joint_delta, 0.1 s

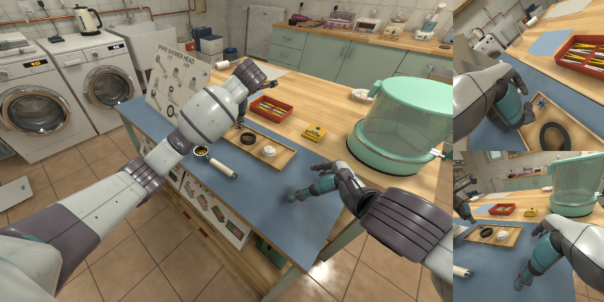R joints 78 53 -61 138 24 -71 110, 614 -46 80, 19 61 -77, 95 -30 0, 85, tips 21 -14 152, 22 129 153, 9 54 93. L joints 78 25 -30 95 6 -111 65, 851 265 64, 0 0 -100, -66 -75 0, 9, tips 24 -37 133, 26 -80 135, 8 -54 93. Torso joints 362. Base. Head 24 44. Camera 233 33 514, 65 29 -70, 40 -91 0

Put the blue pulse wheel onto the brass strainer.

R500500500500500500500501t500500500i501500500m500500501 L497502498497508520485500t500501500i500500500m500500500 B500500500 E500500
